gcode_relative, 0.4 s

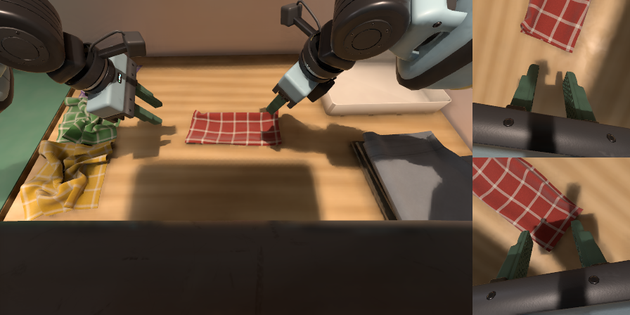R 501 -98 927, 31 24 -92, 74 -66 8, 49. L 477 179 918, 24 -31 -92, -97 -9 -23, 32. Base. Head 0 62. Camera 201 0 1220, 47 0 -88, 0 -100 0

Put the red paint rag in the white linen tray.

T1 G91 G1 X-1.4 Y16.6 Z1.1 A1.5 B4.0 C-12.4 S49.0
T2 G91 G1 X-8.5 Y31.3 Z10.4 A0.0 B5.1 C2.0 S31.6
